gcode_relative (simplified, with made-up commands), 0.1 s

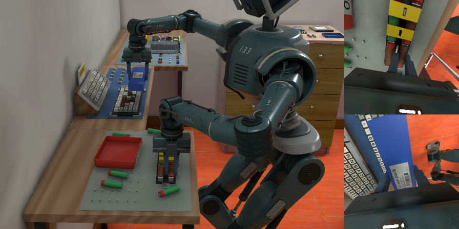R 427 -352 131, 0 0 -100, -98 18 0, 58. L 385 219 23, 1 2 -100, -98 18 0, 17. Base. Camera 581 1320 711, -16 -90 -41, -99 17 1

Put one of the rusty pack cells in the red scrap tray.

T1 G91 G1 X0.0 Y0.0 Z0.0 A0.0 B0.0 C0.0 S48.7
T2 G91 G1 X-0.1 Y0.1 Z1.3 A0.0 B0.0 C0.0 S0.2
